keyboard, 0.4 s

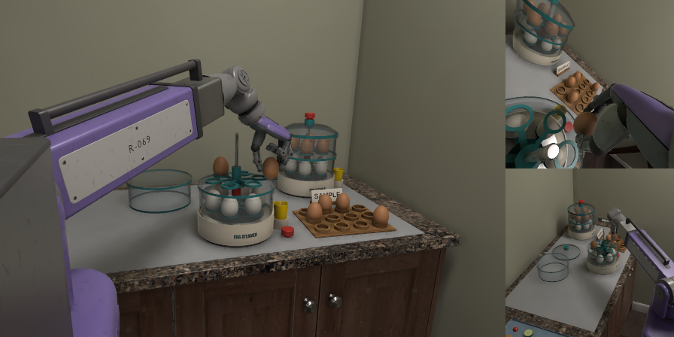R 55 250 914, 1 100 1, 94 -1 35, 36, tips 15 18 122, 24 68 123, 7 69 123, -8 29 64, -17 31 57. Base. Camera 440, 1 27 96, 100 -3 0

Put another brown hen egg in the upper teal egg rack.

> a34 f3 s15 q1 x15
